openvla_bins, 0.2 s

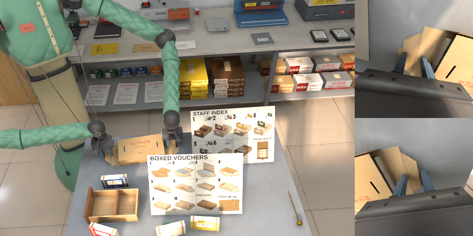R -380 197 1721, 10 69 72, -98 18 -4, 36. L -27 151 1755, 1 70 71, -99 12 -10, 36. Base. Camera 1372, -5 -70 -72

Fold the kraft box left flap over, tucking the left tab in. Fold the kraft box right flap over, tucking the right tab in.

130 124 125 128 128 128 83 128 128 128 128 128 128 84 128 128 128
